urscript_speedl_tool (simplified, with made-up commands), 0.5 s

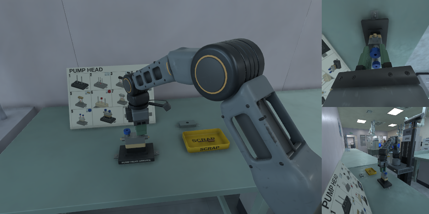R -85 415 568, 0 100 0, 23 0 -97, 24. Base. Camera 544, -1 49 87, 100 2 0

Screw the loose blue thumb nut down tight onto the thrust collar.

speedl(in_tool([0.000, 0.000, 0.000, 0.00, -0.01, 2.00]), a=5)
rq_move(255)
set_base([0.000, 0.000, 0.000])
